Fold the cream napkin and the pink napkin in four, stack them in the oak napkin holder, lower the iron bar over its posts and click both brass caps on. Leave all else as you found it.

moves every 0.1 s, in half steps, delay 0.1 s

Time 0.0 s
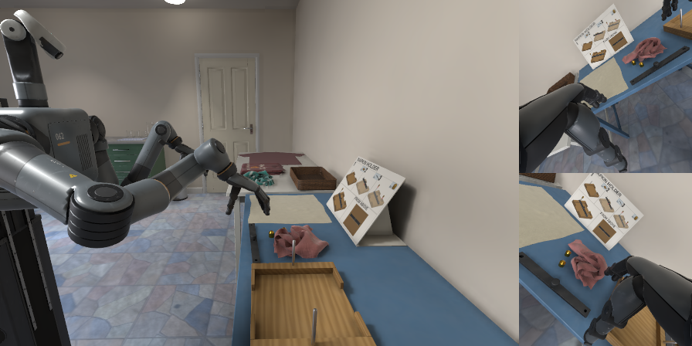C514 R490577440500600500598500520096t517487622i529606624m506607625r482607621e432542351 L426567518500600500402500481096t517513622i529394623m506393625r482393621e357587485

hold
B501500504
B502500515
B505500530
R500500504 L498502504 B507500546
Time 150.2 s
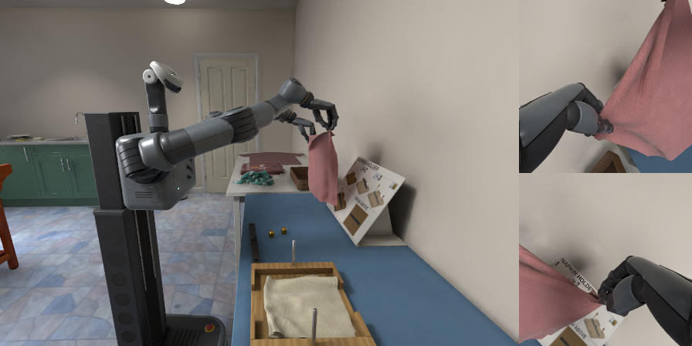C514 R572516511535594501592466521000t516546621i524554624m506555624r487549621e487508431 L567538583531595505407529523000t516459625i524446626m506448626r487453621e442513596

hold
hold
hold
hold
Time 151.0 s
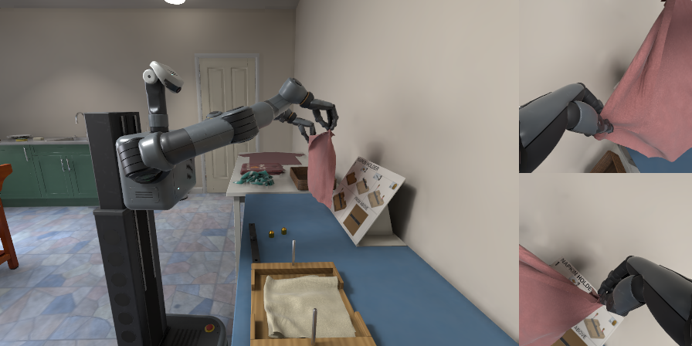C514 R572517512535594500592466521000t516545621i524554624m506555624r487549621e487508431 L567538583531595505407529523000t516459625i524446626m506448626r487453621e442513596

hold
hold
hold
hold
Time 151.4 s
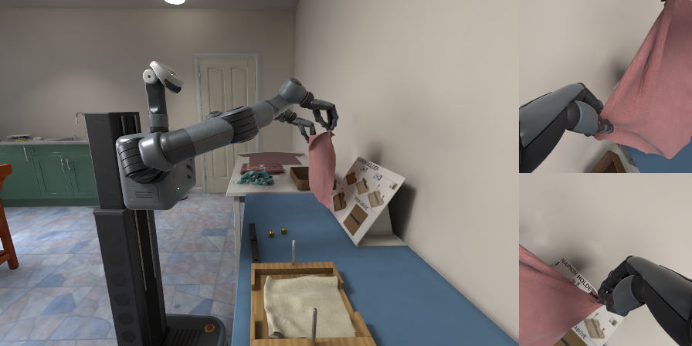C514 R572517511535594501592466521000t516545621i524554624m506555624r487549621e487508431 L567538583531595505407529523000t516459625i524446626m506448626r487453621e442513596

hold
hold
hold
hold
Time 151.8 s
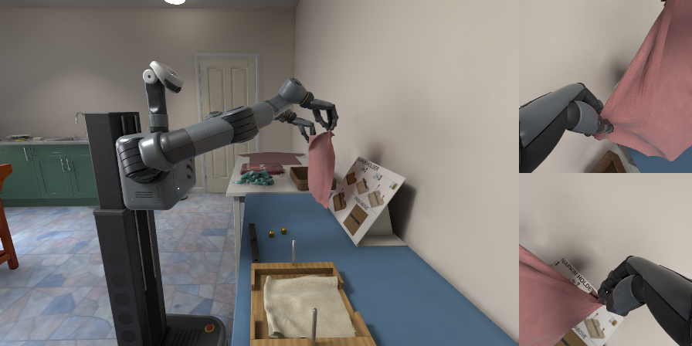C514 R572517512535594501592466521000t516545621i524554624m506555624r487549621e487508431 L567538583531595505407529523000t516459625i524446626m506448626r487453621e442513596

hold
hold
hold
hold
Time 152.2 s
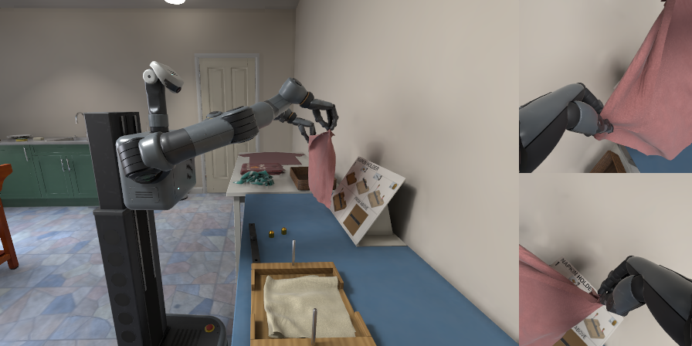C514 R572517512535594500592466521000t516545621i524554624m506555624r487549621e487508431 L567538583531595505407529523000t516459625i524446626m506448626r487453621e442513596

hold
hold
hold
hold
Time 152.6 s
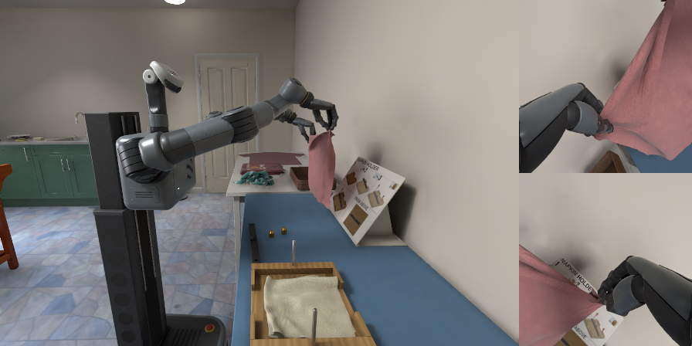C514 R572517512535594500592466521000t516545621i524554624m506555624r487549621e487508431 L567538583531595505407529523000t516459625i524446626m506448626r487453621e442513596

hold
hold
R506528500500500502500 L508526502498500500500
R514558499 L516556503496502500500
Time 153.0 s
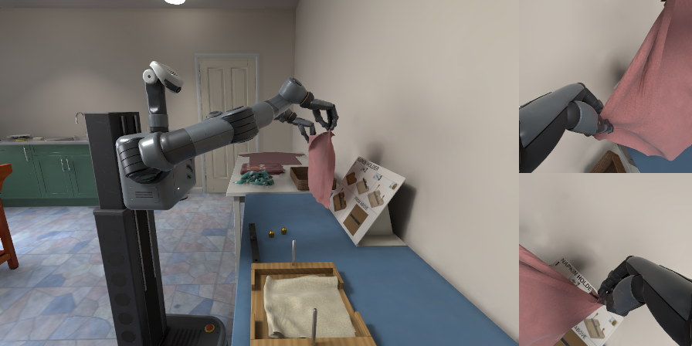C514 R572517512535594500592466521000t516545621i524554624m506555624r487549621e487508431 L567538583531595505407529523000t516459625i524446626m506448626r487453621e442513596

R516584499500500504500e511532489 L518584505494502502500
R510596499500500506500e511534485 L512596503492502502500
R490598499499500510500 L496598500494502506500
R472594499499500514500 L478592499499500510500
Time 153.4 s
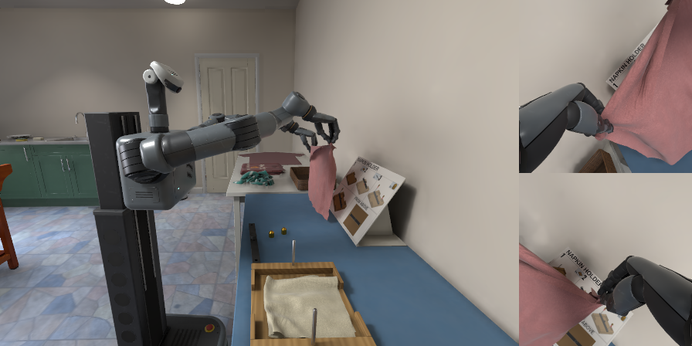C514 R574533511532595500593469521000t516546621i524554624m506555624r487548621e489515429 L570554584529596501407528523000t516459625i524446626m506448626r487453621e444516596

R458588498501500516500 L466584500501500512500
R450586497501500516500 L460578500501500512500
R444584497499500516500e505526472 L458572498499500512500
R438582497499500514500 L454566498499500514500
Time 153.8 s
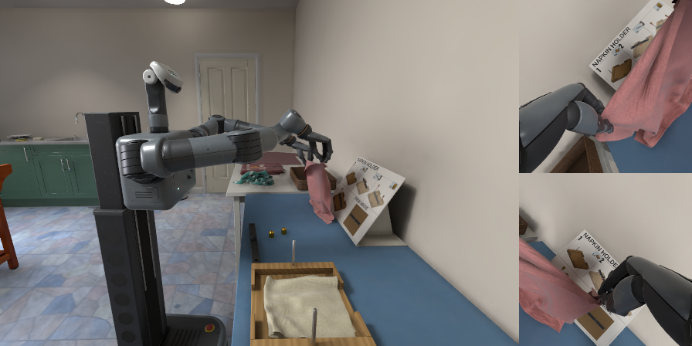C514 R566552511522598501595479521000t516546621i524554624m506555625r487548621e491524424 L564573584521598500405521524000t516459625i524446626m506448626r487453621e442518597

R434578497499500512500 L454558500501500512500
R430574500499500512500 L452554500501500512500
R428570498499500512500 L450552499499500512500
R426568498501500512500 L450548499499500510500
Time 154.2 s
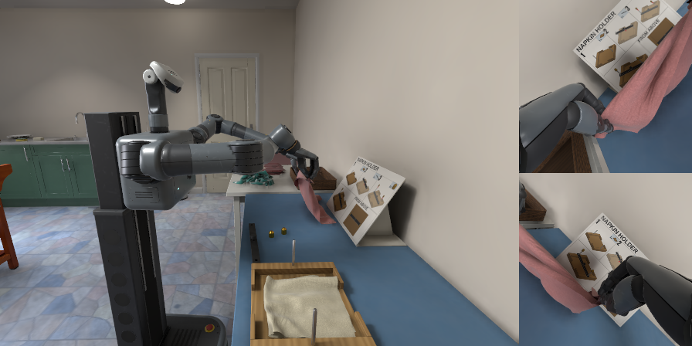C514 R554568511514599500597487521000t516546621i524554624m506555625r487548621e492530419 L555585584514599500404513523000t516459625i524446626m506448626r487453621e438517598

R426568498501500512500e499530484 L448546501501500510500
R424566498499500510500e497528486 L446544501501500510500
R422566500499500510500e498530492 L444542501499500510500
R420564500499500510500e498528496 L442544501499500510500
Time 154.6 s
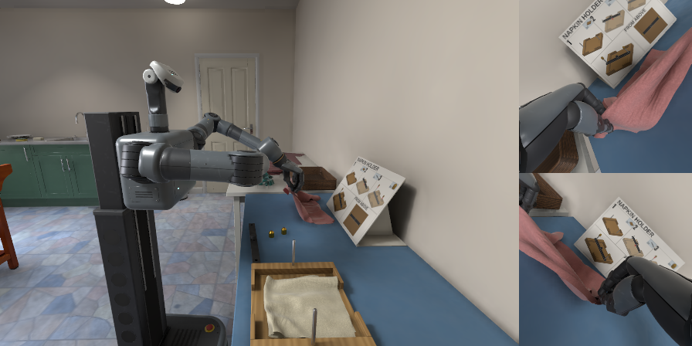C514 R535584511505600500598495521000t516546621i524554624m506555625r487548621e492537415 L542596584505600500403505523000t516459625i524446626m506448626r487453621e434515598

R420564500499500510500 L442540501500500508500
R420562498500500508500 L440540501500500508500
R416560500500500508500 L440536501500500508500
R416560500499500510500 L438534501501500510500
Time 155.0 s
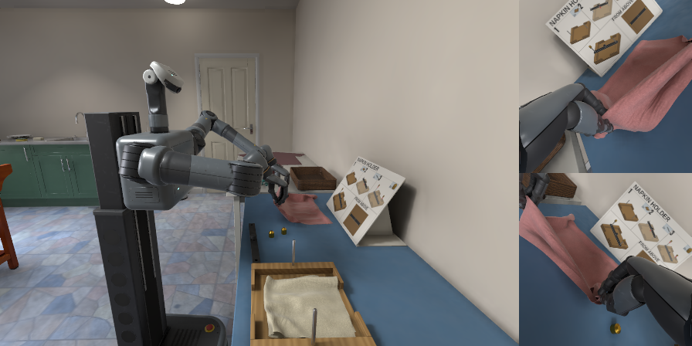C514 R518598511498600500598502521000t516546620i524554624m506555625r487548621e491544414 L529605584499600500403499523000t516459625i524446626m506448626r487453621e429512598

R416558500499500510500e494530508 L438532501499500510500
R418554500498500508500e494526506 L438532501498500508500
R430542500498500508500 L448526503500500506500
R448530499 L462516502500500504500
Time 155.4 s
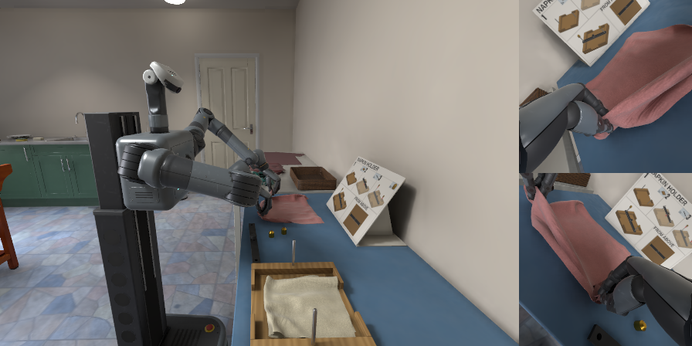C514 R500610511492600500597508521000t516546620i524554624m506555625r487548621e489551415 L516612585492600500403493523000t516459625i524446626m506448627r487453621e425509597

R472518499 L478508499500500504500
R492506500500498502500
hold
hold
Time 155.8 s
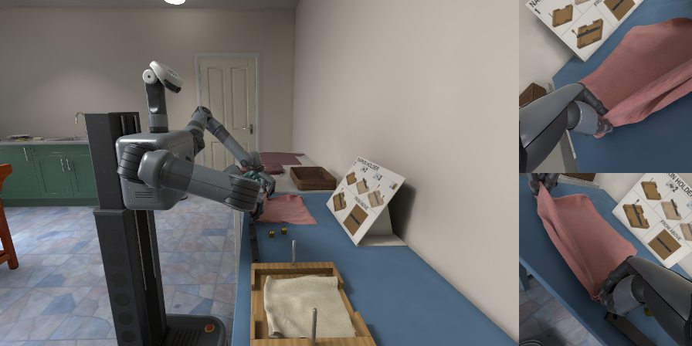C514 R492614512490599499597510521000t516546620i524554624m506555625r487548621e488555416 L510615585490600500403490523000t516459625i524446626m506448627r487453621e423507596

hold
R496500498t505521490i499483493m500491496r500501500 L496498500t505465483i498521491m500513493r500499500e492506502
R494498498t503506497i500495497m500501498r499509501 L490498501t503482492i499508496m500501497r499492501e488500501
R492498498t501483503i501513500m500515500r498519501 L488498501t500511499i501487500m500488499r498480502
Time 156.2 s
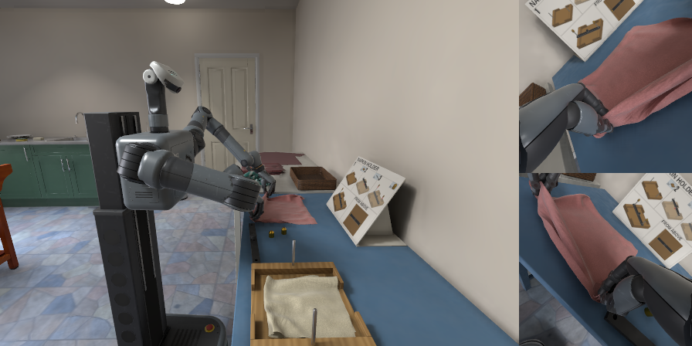C514 R492614511489599499597510522000t516546620i524554625m506555625r487549621e488555416 L510615585490599500403490523000t516459625i524446626m506448627r487452621e422508596

R492498500t501469503i502521500m500521500r497530501 L484498501t500525499i502478499m500473500r498473500
R492498500t502467503i502520500m500516500r498522500 L486498499t501528499i502476499m500476499r498481499
R494496500t500480501i501514500m500511500r499511499 L488498499t500520500m500485499r499491498
R494496500t500494500r500503499 L488498499t500507500i501494500r499494499
